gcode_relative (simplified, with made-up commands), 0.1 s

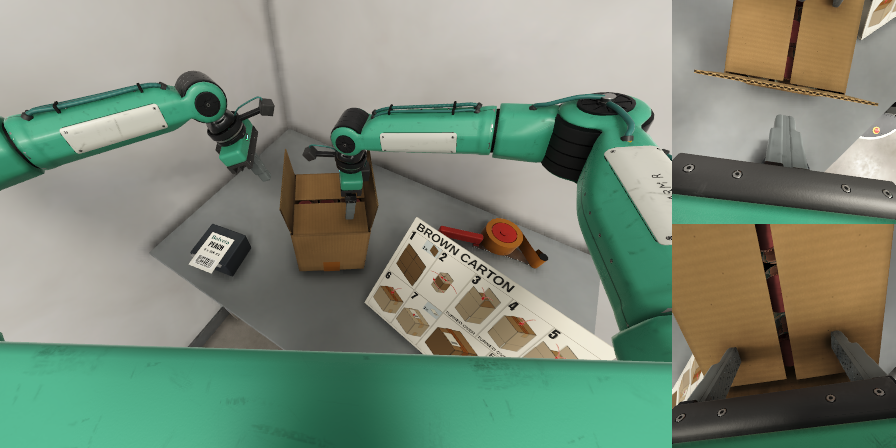R 602 -13 219, 1 1 -100, 100 9 1, 99. L 588 183 312, 4 -33 -94, -100 -8 -1, 0. Base. Head 2 55. Camera 126 5 792, 57 1 -82, 3 -100 0

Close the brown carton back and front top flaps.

T1 G91 G1 X-0.4 Y0.5 Z-0.9 A0.0 B0.0 C0.0 S100.0
T2 G91 G1 X0.7 Y-12.6 Z-4.6 A-0.3 B-0.1 C0.0 S0.3
